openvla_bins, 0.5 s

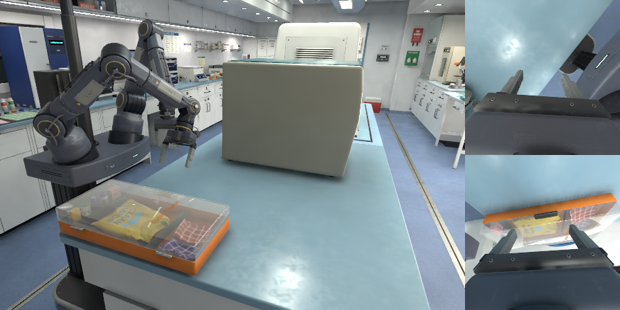R -219 27 1100, -22 96 -20, 90 12 -42, 110. L -301 -51 1347, -5 96 26, -99 -1 -14, 79. Base. Camera 579, 2 -94 -34

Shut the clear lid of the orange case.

126 92 123 159 149 112 254 128 128 128 128 128 128 184 128 128 128
